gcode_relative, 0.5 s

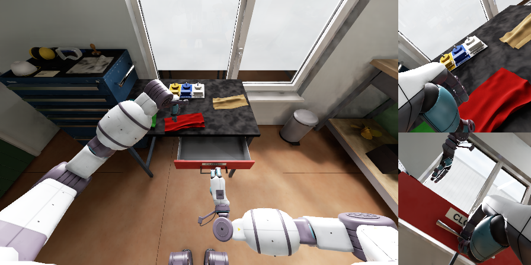R 470 -82 713, 82 -1 -57, 57 1 82, 0, tips 22 51 152, 29 65 153, 6 63 153. L 736 132 888, 0 1 -100, -100 0 0, 40, tips 21 -28 153, 30 -88 155, 6 -88 155. Base. Head 0 52. Camera 200 0 1418, 62 0 -79, 0 -100 0

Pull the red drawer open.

T1 G91 G1 X-13.8 Y0.0 Z0.0 A0.0 B0.0 C0.0 S0.5
T2 G91 G1 X0.0 Y0.0 Z0.0 A0.0 B0.0 C0.0 S39.8
